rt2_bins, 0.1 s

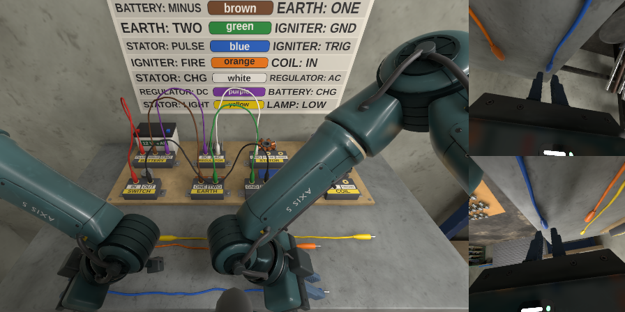R 269 -143 33, 0 -71 -71, 100 0 0, 17. L 269 289 34, -1 71 -71, -100 -2 0, 17. Base. Head 0 40. Camera 115 0 468, 76 0 -65, 0 -100 0

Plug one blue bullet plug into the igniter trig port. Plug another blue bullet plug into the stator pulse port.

0 128 128 124 128 128 128 216 128 128 124 128 128 128 216 128 128 128 128 128
